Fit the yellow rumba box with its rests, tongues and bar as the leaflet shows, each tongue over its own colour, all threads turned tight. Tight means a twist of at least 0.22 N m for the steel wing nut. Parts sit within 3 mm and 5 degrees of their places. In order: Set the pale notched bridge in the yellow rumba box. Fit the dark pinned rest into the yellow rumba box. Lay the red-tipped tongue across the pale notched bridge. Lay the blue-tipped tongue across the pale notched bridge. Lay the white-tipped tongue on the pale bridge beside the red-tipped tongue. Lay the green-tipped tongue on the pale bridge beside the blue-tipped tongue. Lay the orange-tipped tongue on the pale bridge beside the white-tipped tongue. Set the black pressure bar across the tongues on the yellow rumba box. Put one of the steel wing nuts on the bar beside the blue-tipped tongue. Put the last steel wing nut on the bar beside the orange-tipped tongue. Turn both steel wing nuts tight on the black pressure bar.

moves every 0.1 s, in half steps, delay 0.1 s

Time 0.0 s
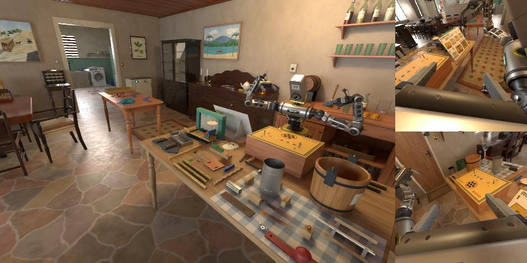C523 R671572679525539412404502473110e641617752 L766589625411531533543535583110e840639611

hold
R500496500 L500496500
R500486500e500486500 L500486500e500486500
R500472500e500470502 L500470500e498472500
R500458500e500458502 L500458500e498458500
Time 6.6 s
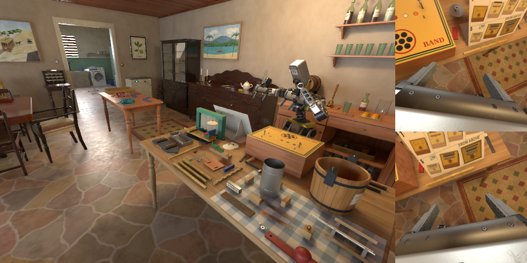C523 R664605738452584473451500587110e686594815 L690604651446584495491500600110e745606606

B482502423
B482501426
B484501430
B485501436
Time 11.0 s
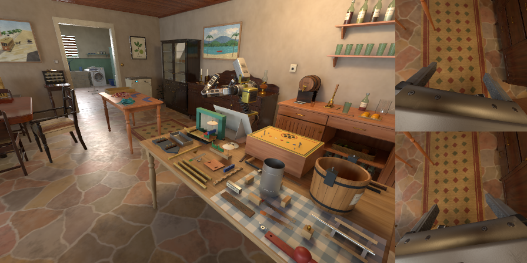C523 R617605923459584536566500576110e698594928 L545604868477584549590500543110e521606801

L502500498 B504500500
B505500505
B510500512
B518500519
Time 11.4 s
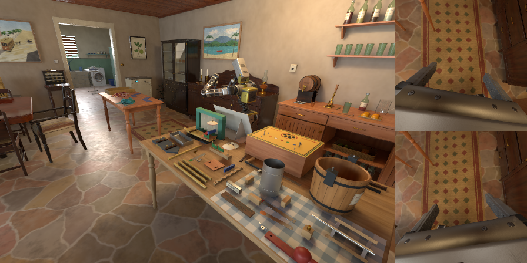C523 R614605924458584535564500576110e694594931 L543604868476584549590500544110e520606801

B525501525
R496500501 L498500500 B531501531
B536501537
B541501543
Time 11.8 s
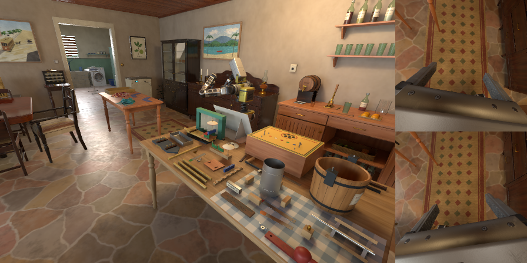C523 R596605930455584531557500582110e675594944 L530604868472584547585500552110e513606799

B546502548
B551503553
L498502498 B556503558
B559503562
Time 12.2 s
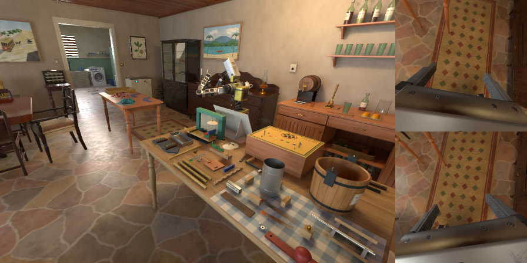C523 R563605938451584524543500590110e639594964 L507604866464584541576500565110e502606795

B562504566
B566505569
R498500498 B569505571
R496502499500498500500 B570504573
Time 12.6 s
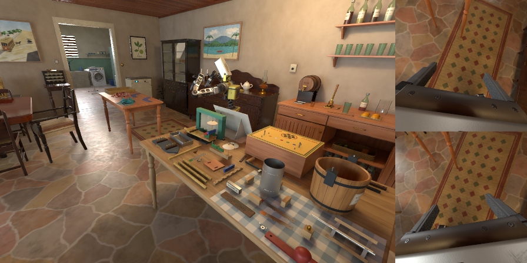C523 R519605939447584513524500597110e588594980 L480604857457584533561500579110e489606786

B571505575
B572505576
B573505577
R500500500 B573505577
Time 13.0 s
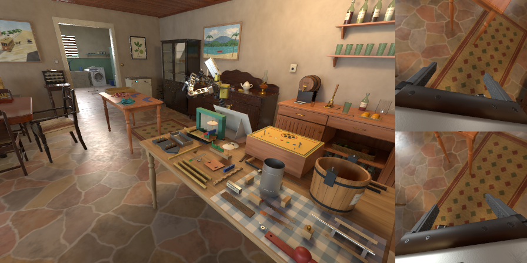C523 R471605929446584500500500600110e529594985 L452604841450584522541500591110e478606774

B572505575
B570505574
B569505572
R502498500 B566504570
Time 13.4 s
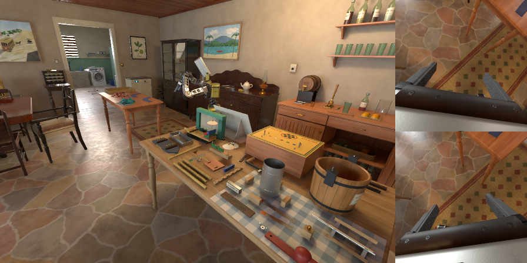C523 R428605910447584488477500597110e471594977 L429604819447584511520500598110e469606760

B563504566
B560504563
B557503559
B552502555
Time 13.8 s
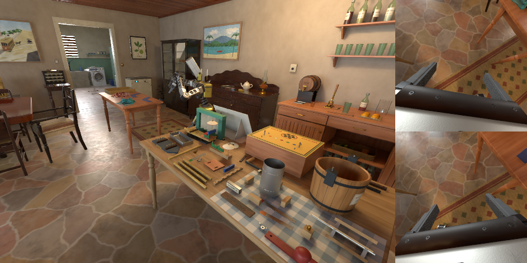C523 R395605885451584478459500591110e425594960 L414604796446584500500500600110e464606746

B547502550
B542502544
B537502538
R500500502 B532501533
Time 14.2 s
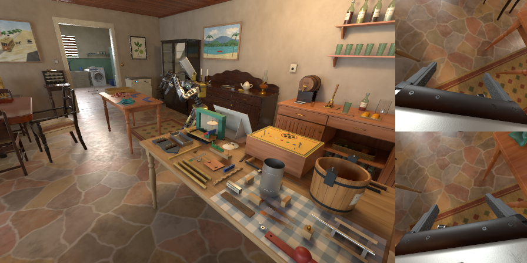C523 R375605864454584471447500585110e394594943 L406605779446584493487500599110e463606736

L500498502 B526500527
B519500521
B513500514
R502498502500502500500 L500500502 B507500507
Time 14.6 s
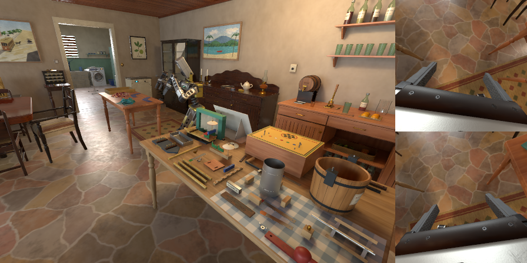C523 R366605853456584468441500581110e380594933 L402604770447584489480500598110e462606732

B503500502
B503500501
B508500503
L500500498 B513500505
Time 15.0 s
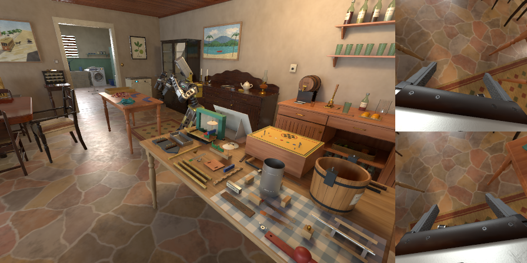C523 R365604852456584468441500581110e378594931 L401604769447584489479500598110e461606731

B518500507
B522500508
B526500510
B530500511
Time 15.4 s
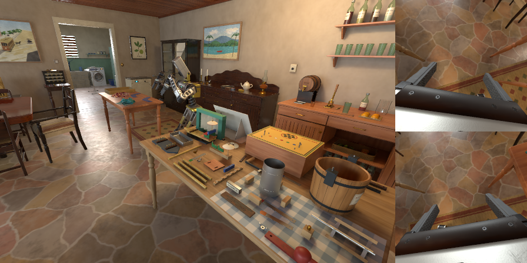C523 R356605846457584467439500580110e368594925 L395604763447584487477500597110e456606727

B534501513
B538501514
B542501516
B546500517
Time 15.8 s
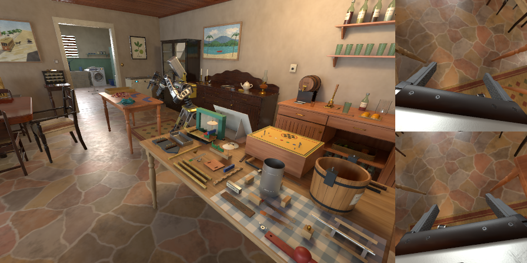C523 R342605833458584465436500577110e350594913 L384604753447584485473500596110e446606719

B549500518
B552501519
B555502521
B558501522
